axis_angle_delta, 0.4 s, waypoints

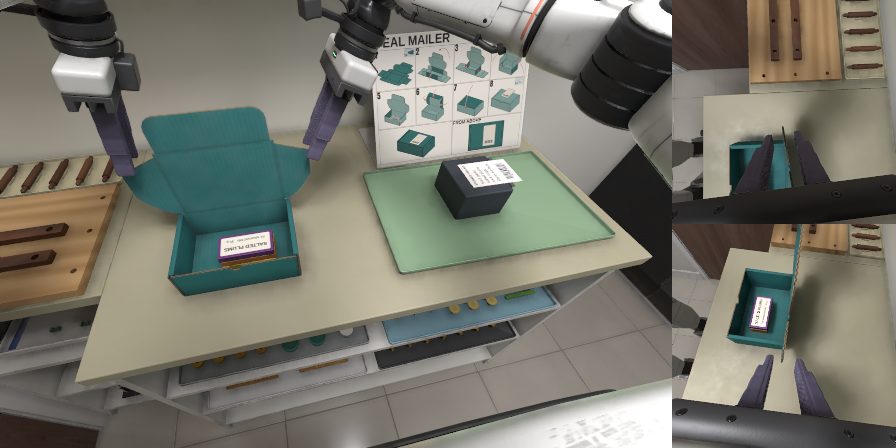R 597 -68 1027, -3 42 -91, 100 0 -3, 34. L 588 232 1051, 2 24 -97, 99 10 5, 34. Base. Head -12 50. Camera 145 -16 1347, 63 -13 -77, -21 -98 0

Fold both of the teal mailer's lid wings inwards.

right position: -0.1 1.5 -3.2; rotation: -0.27 -0.52 0.81 0.1
left position: 0.1 0.8 -3.3; rotation: 0.02 1.00 -0.07 4.2
base: 0.0 0.0 0.0
head: 0.1 -0.1
